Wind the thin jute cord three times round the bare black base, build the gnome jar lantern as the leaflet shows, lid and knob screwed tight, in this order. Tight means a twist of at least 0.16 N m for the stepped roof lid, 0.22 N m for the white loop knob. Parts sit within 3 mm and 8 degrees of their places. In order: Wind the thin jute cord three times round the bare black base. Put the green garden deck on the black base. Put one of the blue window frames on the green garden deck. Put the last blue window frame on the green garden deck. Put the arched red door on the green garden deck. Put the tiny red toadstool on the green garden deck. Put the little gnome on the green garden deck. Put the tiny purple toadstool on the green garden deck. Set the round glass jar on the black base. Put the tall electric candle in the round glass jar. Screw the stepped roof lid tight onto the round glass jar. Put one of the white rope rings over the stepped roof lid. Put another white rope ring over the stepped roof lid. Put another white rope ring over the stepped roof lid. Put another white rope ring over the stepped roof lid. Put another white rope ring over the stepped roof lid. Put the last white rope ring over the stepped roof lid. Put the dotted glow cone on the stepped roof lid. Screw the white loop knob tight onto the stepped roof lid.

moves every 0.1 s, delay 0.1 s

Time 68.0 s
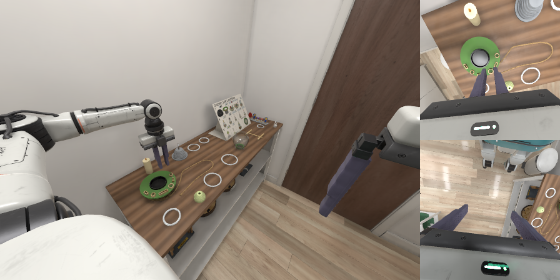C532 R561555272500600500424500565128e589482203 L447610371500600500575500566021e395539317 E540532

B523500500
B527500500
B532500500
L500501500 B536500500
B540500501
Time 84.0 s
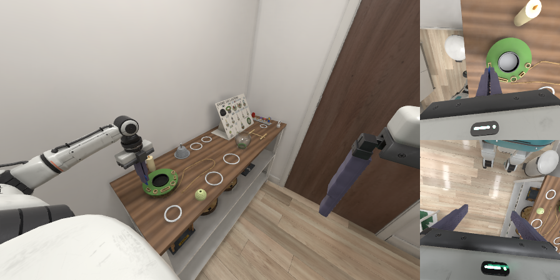C532 R561555272500600500424500565128e589482202 L429622358500600500552500585003e385563298 E540532

hold
hold
hold
hold
L500503499
L500506499
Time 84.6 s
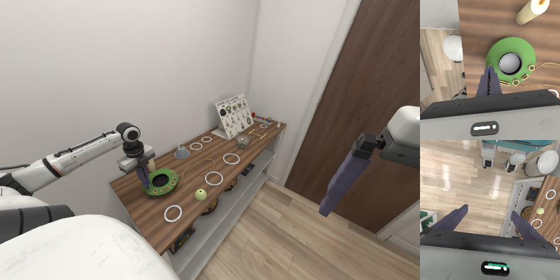C532 R561555272500600500424500565128e589482202 L429626358500600500552500585003e385564297 E540532

L500509500
L500509500
L500506500
hold
hold
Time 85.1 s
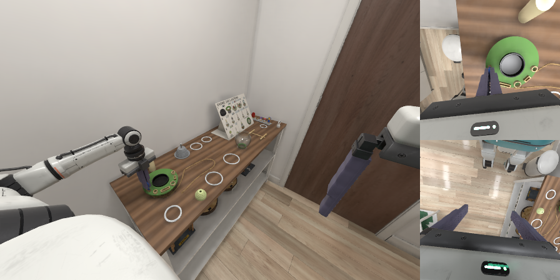C532 R561555272500600500424500565128e589482202 L429630358500600500552500585003e385565297 E540532

hold
L500500500500501500515
hold
hold
hold
hold
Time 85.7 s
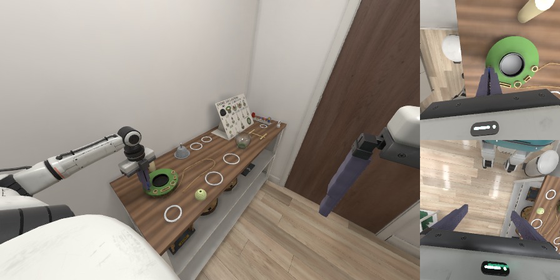C532 R561555272500600500424500565128e589482202 L428630358500600500553500585003e385565297 E540532

hold
L500489500
L500469500
L506460501500502500500
L515465503500505501500
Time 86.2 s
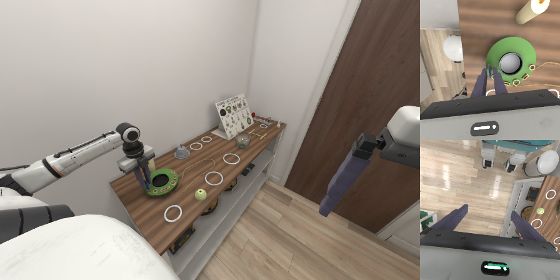C532 R561555272500600500424500565128e589482202 L428624358500600500553500585018e385564297 E540532

L527475506500511501500
L539484509499517500500
L541489510499517500500
L533492508500513500500
L521495504500509499500
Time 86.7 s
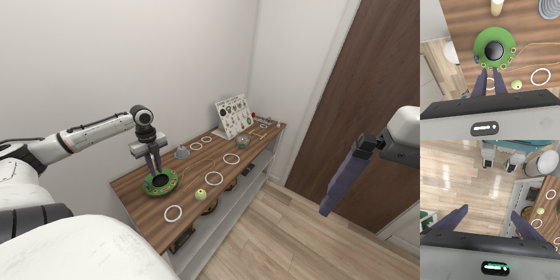C532 R561555272500600500424500565128e589481202 L444611361499600500570501571018e390550310 E540532

L509498502
hold
hold
hold
B501500500
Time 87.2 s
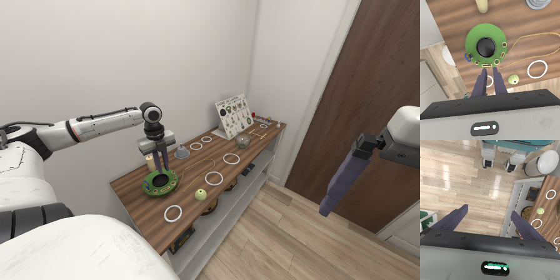C532 R561555272500600500424500565128e589482202 L450610362499600500576501565018e393545314 E540532

B504500500
B509500500
B514500500
B519500500
L500501500 B523500500
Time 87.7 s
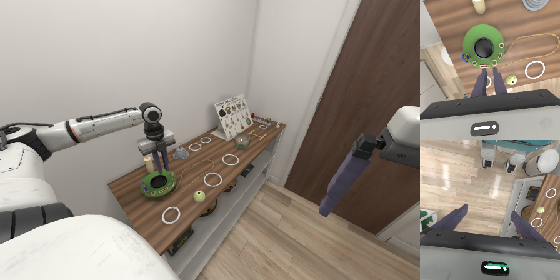C532 R561555272500600500424500565128e589482203 L450610362500600500576500565018e393545314 E540532

B528500500
B532500500
B536500500
B540500500
B544500500
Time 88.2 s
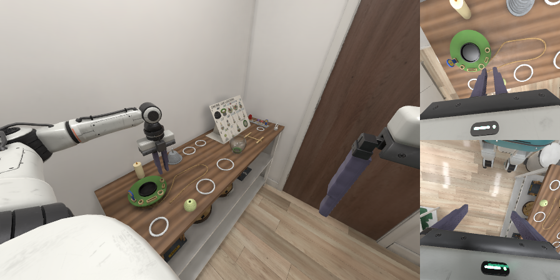C532 R561555272500600500424500565128e589482202 L450610362500600500576500565018e392545314 E540532

B548500500
B552500500
B555500500
B558500499
B561500499
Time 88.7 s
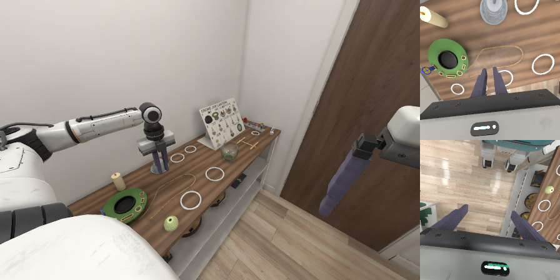C532 R561555272500600500424500565128e589482202 L449610362500600500576500565018e392545314 E540532

B563500500
B566500500
B568500500
B570500500
B571500500
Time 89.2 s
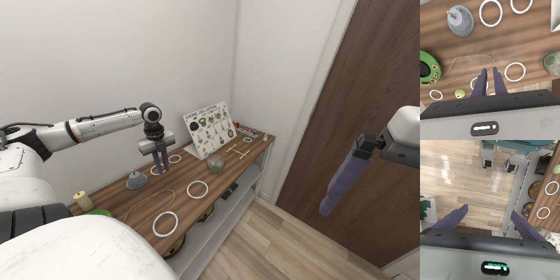C532 R561555272500600500424500565128e589482202 L450610362500600500576500565018e393545314 E540532

B572500500
B573500500
B574500500
B575500500
B575500500
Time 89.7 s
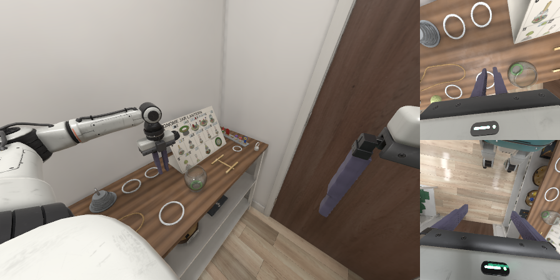C532 R561555272500600500424500565128e589482202 L449610362500600500576500565018e392545314 E540532

B574500500
B573500499
B572500499
B571500500
B570500500
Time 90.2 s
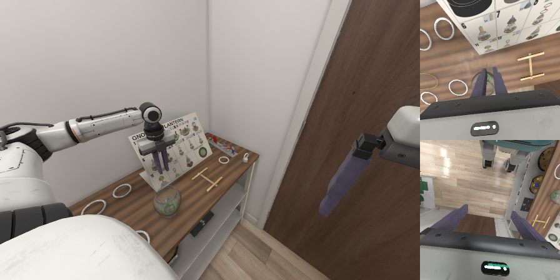C532 R561555272500600500424500565128e589482202 L449610362500600500576501565018e392545314 E540532

B568500500
B566500500
B564500500
B561500500
B558500500
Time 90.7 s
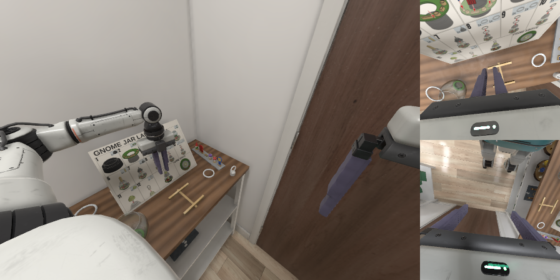C532 R561555272500600500424500565128e589482202 L449610362500600500576501565018e392545314 E540532

B555500500
B552500500
B548500500
B544500500
B541500500
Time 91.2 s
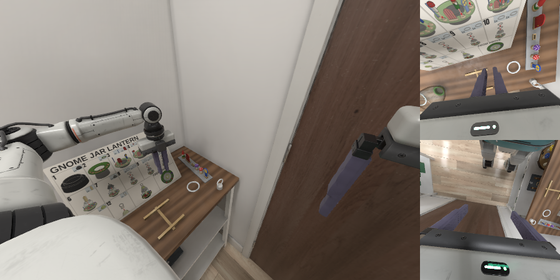C532 R561555272500600500424500565128e589482202 L449610362499600500576501565018e392545314 E540532

B537500500
B532500500
B528500500
B523500500
B519500500
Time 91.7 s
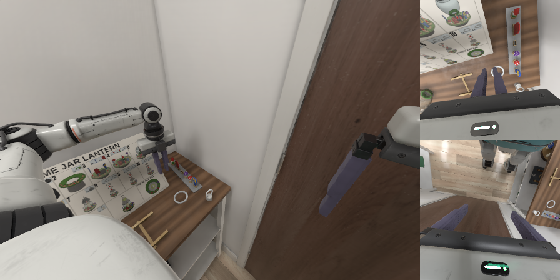C532 R561555272500600500424500565128e589482202 L449610362500600500576501565018e392545314 E540532

B514500499
B510500500
hold
hold
hold
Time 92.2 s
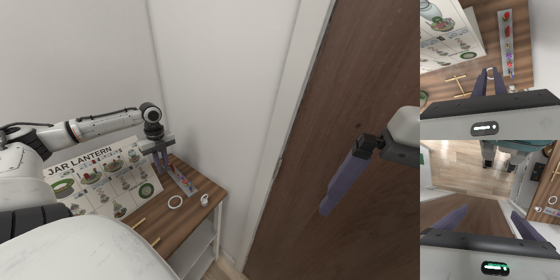C532 R561555272500600500424500565128e589482202 L449610362499600500576501565018e392545314 E540532

hold
hold
hold
hold
L514507502
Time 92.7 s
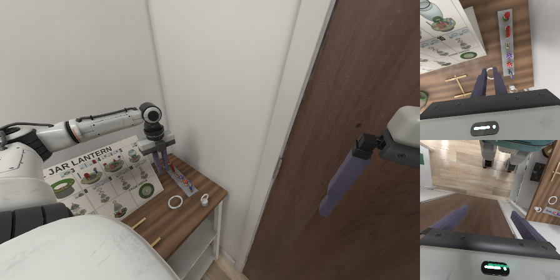C532 R561555272500600500424500565128e589482202 L449610362500600500576501565018e392545314 E540532

L530515504
L541521506
L545525506
L534527504
L518525502
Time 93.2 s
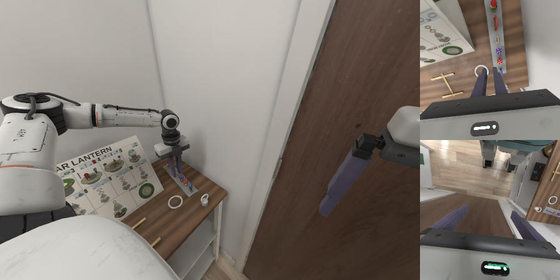C532 R561555272500600500424500565128e589481202 L465618364499600499576501565018e407528325 E540532

L507515501501499498500
hold
hold
hold
hold
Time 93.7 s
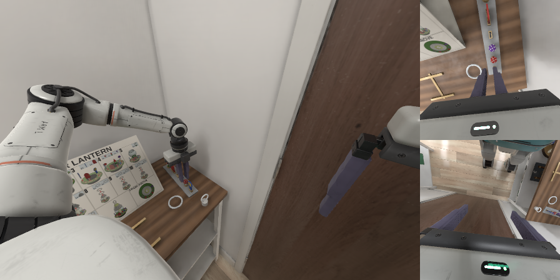C532 R561555272500600500424500565128e589482202 L470625365500600500575500566018e413526329 E540532

L507500499
L513500497
L515500497
L513500498e514492505
L508500499e509494503
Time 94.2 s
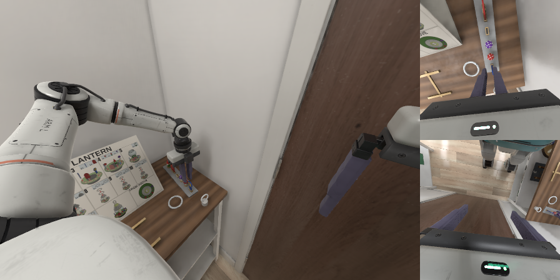C532 R561555272500600500424500565128e589482202 L474625364500600500575500566018e416524330 E540532

Le503498501
hold
hold
hold
L500510500
L500521500e510502505
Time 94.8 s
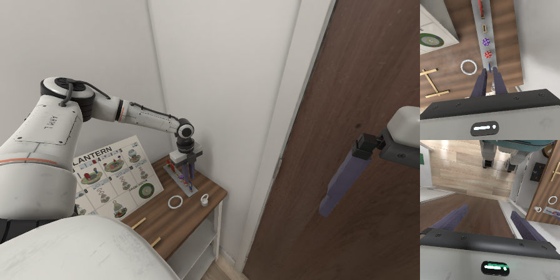C532 R561555272500600500424500565128e589482202 L477625364500600500575500566018e419523331 E540532

L500522500e513498505
L500518500e511498504
L500516500e511499504
L500515500e513498504
L500509500e508498502
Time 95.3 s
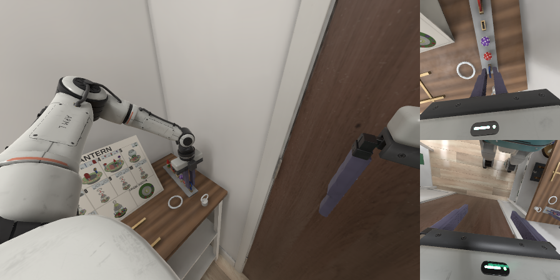C532 R561555272500600500424500565128e589482202 L477636364500600500575500566018e425523333 E540532

Le503499501
L500500500
L500500500500501500482
hold
hold
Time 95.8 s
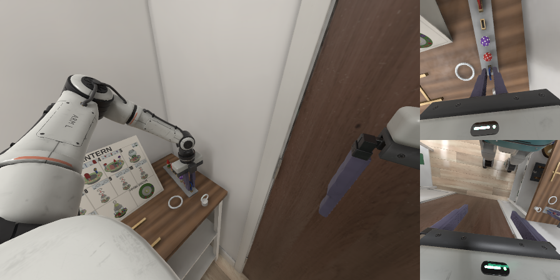C532 R561555272500600500424500565128e589482202 L477638364500600500576500565018e427522334 E540532

hold
hold
hold
hold
hold
L500490500
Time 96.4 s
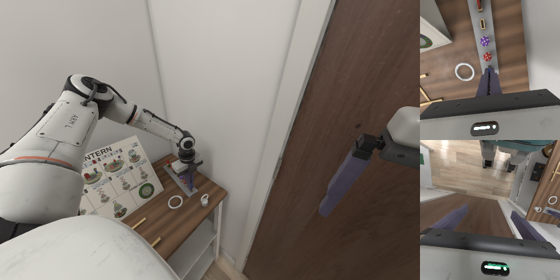C532 R561555272500600500424500565128e589482202 L477638364500600500576500565003e427522334 E540532

L500480500
L499471500500499500500
L497467499500495500500
L491471497499481500500
L483479495499467500500
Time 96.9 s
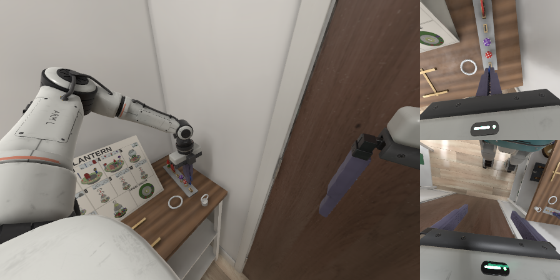C532 R561555272500600500424500565128e589482202 L476625363501600501571499570003e421518331 E540532

L479484494499458500500
L477487494499454501500e479496486
L477488493499453501500e481496486
L477488493500452501500
L476488493500452501500
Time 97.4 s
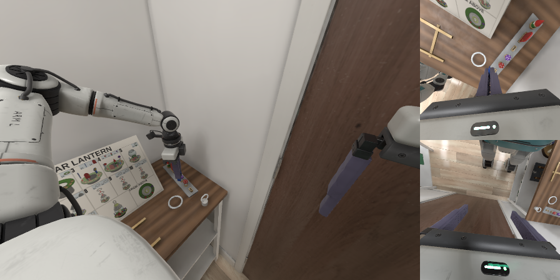C532 R561555272500600500424500565128e589482202 L464616360501600500497500600003e408516323 E540532

L476488493499453501500e483493483
L477488493499453500500e490484483
L477487494499452501500e493478482
L477487493499452501500e497475482
L477488494500453500500e499474481
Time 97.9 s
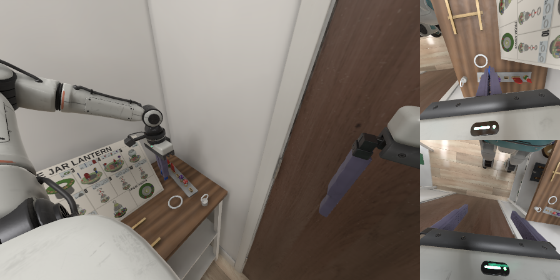C532 R561555272500600500424500565128e589482202 L451609357500600500419500559003e400511313 E540532

L477488494500454500500e500475481
L479489494499457500500e502478483
L483491495499466500500
L488494497499476501500
L494497498500487501500
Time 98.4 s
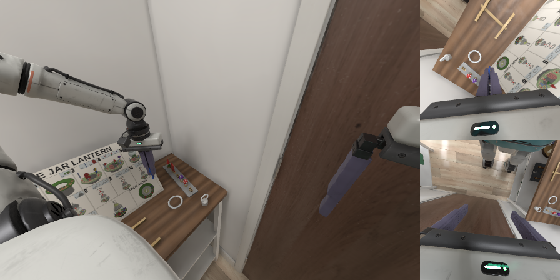C532 R561555272500600500424500565128e589482202 L440604354501600500401501487003e400498304 E540532

hold
L500500500
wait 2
B497500500
B492500500
B487500500
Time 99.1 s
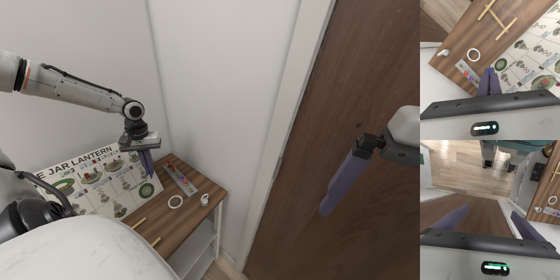C532 R561555272500600500424500565128e589481202 L439603353500600500402500480003e400497302 E540532

B482500499
B477500499
B471500499
B466500499
L500500499500500499500 B462500499
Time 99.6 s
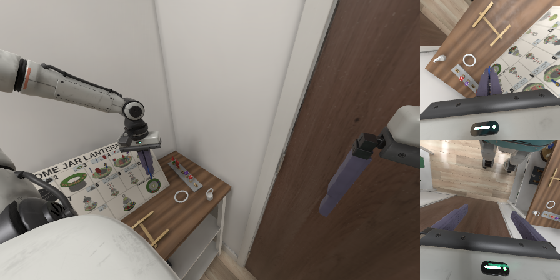C532 R561555272500600500424500565128e589481202 L439603353500600500402500480003e400497302 E540532

B458500499
B454500499
B449500499
B445500499
B442500498
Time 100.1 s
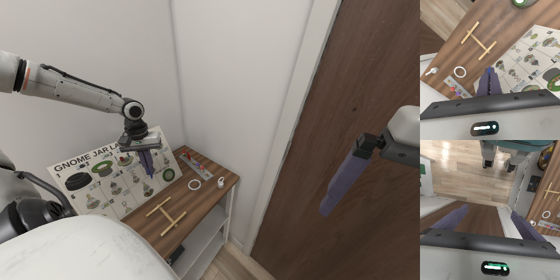C532 R561555272500600500424500565128e589481202 L440603353500600500402500480003e400497302 E540532

B439500498
B437500498
B434500499
B431500499
B429500498
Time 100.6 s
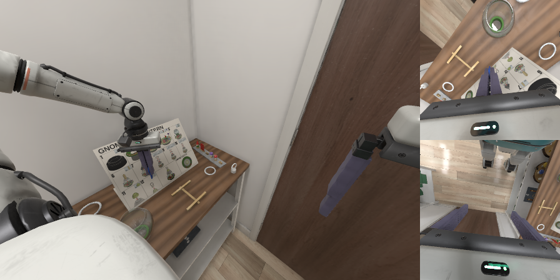C532 R561555272500600500424500565128e589482202 L440603353500600500402500480003e400497302 E540532

L499499500 B428500498
B428500498
L500500500 B427501498
B426501498
B426500498
